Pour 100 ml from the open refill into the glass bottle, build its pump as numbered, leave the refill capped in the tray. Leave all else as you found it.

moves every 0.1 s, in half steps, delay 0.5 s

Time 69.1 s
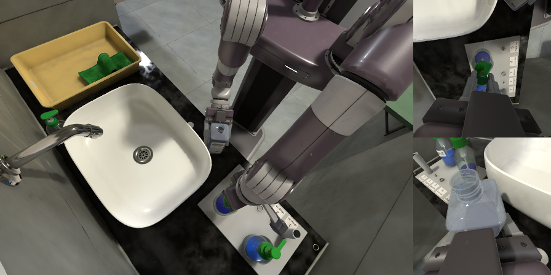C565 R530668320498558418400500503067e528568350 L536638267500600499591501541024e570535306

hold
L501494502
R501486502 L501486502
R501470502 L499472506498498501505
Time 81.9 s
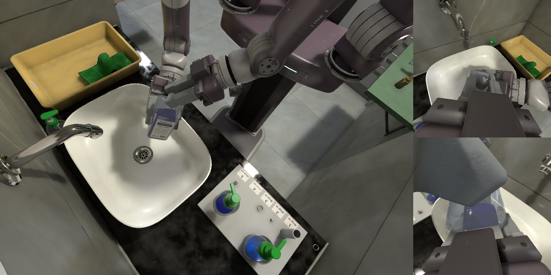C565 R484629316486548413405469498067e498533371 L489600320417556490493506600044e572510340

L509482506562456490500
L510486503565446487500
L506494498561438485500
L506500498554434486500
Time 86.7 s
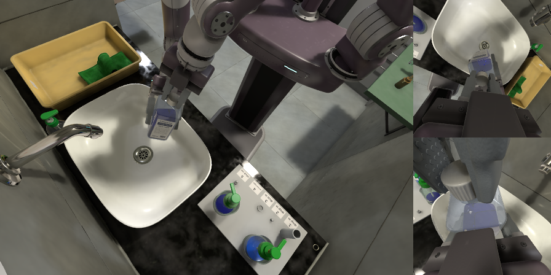C565 R484629316485548414405468498067e498533371 L491604320469595491421480558028e566512343

L504500502469602488500
L504500502469602488500
L506500501467604489500
L506500501467602489500
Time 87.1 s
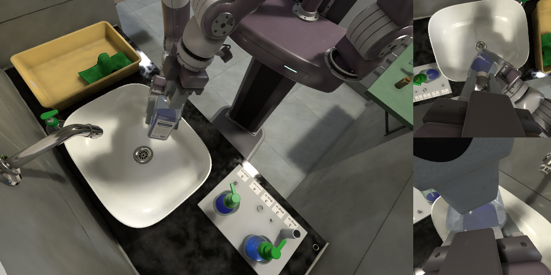C565 R484629316485548414405468498067e498533371 L491604320468594491484504599028e566512343

L506500501467602489500
L503500500466602487500
L503500500466602487500
L503500500467602489500
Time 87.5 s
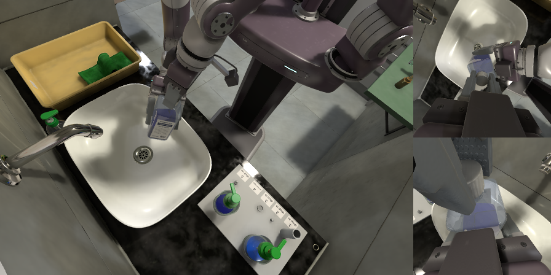C565 R484629316486548414405469498067e498533371 L491604320468594491557527578028e566512343

L504500499467602489500
L504500499467602489500
L503500500467602489500
L503500500471584491500
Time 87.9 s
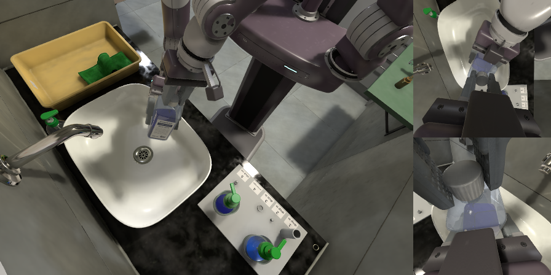C565 R484629315486548413405469498067e498533371 L491604320469594491594532508028e566513343

L503500500481554494500
L503500500490528497510
L503500500497510500509
L503498500
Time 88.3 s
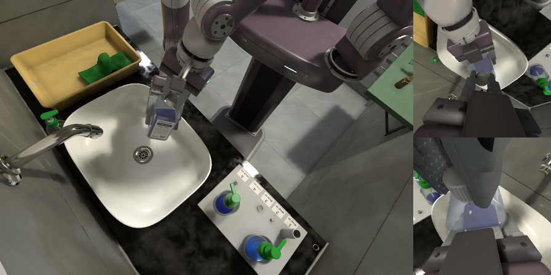C565 R484629315486548414405469498067e498533371 L491604320469595492573518434028e566513342

hold
L503496500506478501500
L503498500519440506500
L503498500529414509500
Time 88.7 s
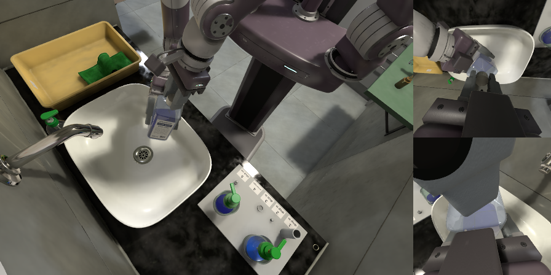C565 R484629316486548413405469498067e498533371 L491604320469595491545506411038e565513342

L503498500530406508500
L503498500530404508500
L504498502530404510500
L504498502530404510500
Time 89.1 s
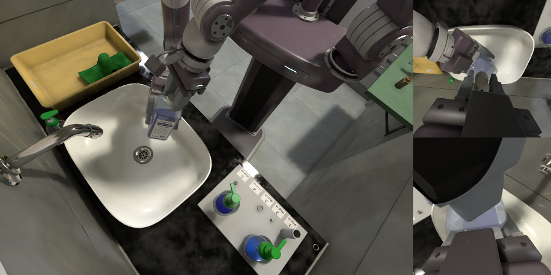C565 R484629316486548413405469498067e498533371 L491604320469595491556510417037e565513342

L503498500530406508500
L503498500530406508500
L503498500531404509500
L503498500530404510500
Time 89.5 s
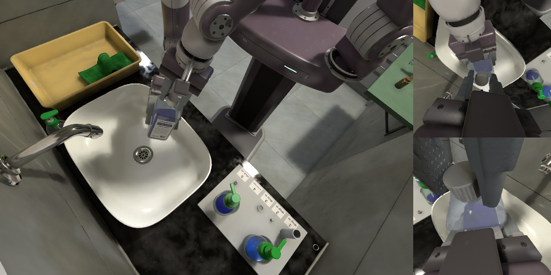C565 R484629316486548413405469498067e498533371 L491604320469595491593528477037e565513342

L503498500529406509500
L502498503531406509500
L502498503531404509500
L503498500530404508500
